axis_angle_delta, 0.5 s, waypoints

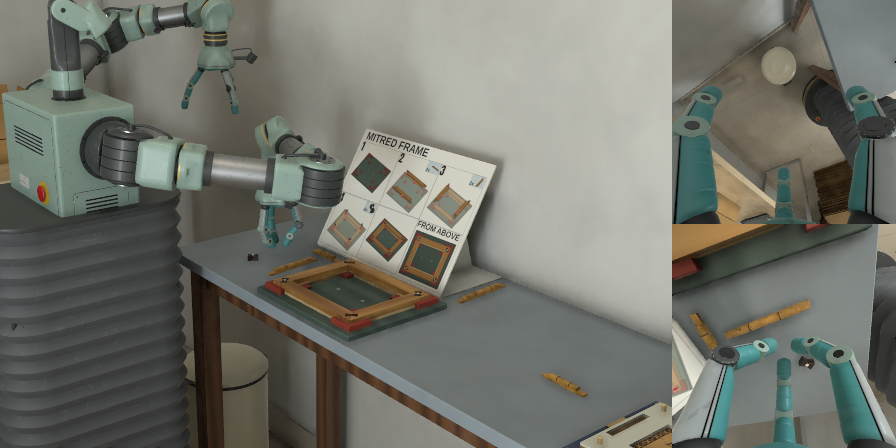R 417 -172 63, 1 -1 -100, -70 71 -1, 20, tips 0 -18 146, 15 9 146, -15 9 147. L 521 243 291, 0 0 -100, 0 -100 0, 142, tips 0 82 147, 71 -41 147, -71 -41 147. Base. Camera -767 -1906 816, 58 75 -32, 79 -61 1

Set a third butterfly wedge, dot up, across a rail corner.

right position: -1.8 6.5 -2.9; rotation: 0.05 0.05 1.00 8.1; gripper: 2.0; thumb: 0.0 0.0 0.0; index: 0.0 0.0 0.0; middle: 0.0 0.0 0.0
left position: 0.0 0.1 0.0
base: 0.0 0.0 0.0
